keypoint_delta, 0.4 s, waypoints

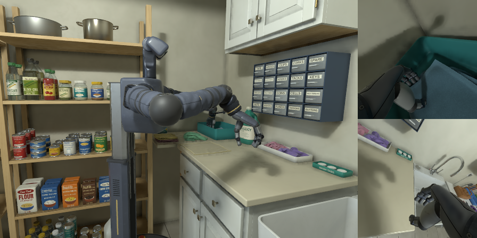R 275 203 802, 0 100 0, 99 0 -12, 40, tips 15 19 124, 21 74 125, 4 75 125, -13 75 122, -28 77 109. L 316 345 1867, 0 100 0, -4 0 -100, 51, tips 15 -14 124, 21 -80 125, 4 -80 125, -13 -80 122, -27 -82 109. Base. Camera 1286, 0 13 99, 100 -1 0

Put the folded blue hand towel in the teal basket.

R499500500501500500501500500t500500500l500500500 L502502501500500496500500505t500500500i500500500m500500500r500500500l500500500 B500500500
